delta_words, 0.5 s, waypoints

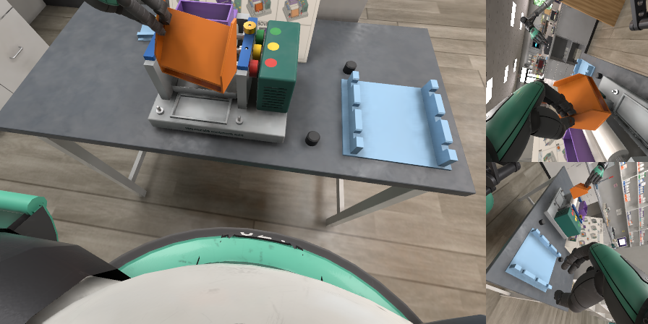R 521 175 149, 11 89 44, -95 -4 31, 38, tips 15 21 124, 24 73 125, 6 73 125, -10 40 66, -21 39 60. L -144 220 348, 39 83 41, -88 20 44, 0, tips 15 -42 123, 24 -53 126, 6 -55 125, -10 -43 55, -22 -42 51. Base. Head 9 60. Camera 1298, -1 91 41, 100 1 0

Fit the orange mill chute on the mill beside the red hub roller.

R right 0 tipaway 0t500500500i500500500m500500500r500500500l500500500 L left 33 down 95 near 8 tipnear 3 ccw 14 tipright 3t510456469i493528484m498526482r500500500l500500500 B500500500
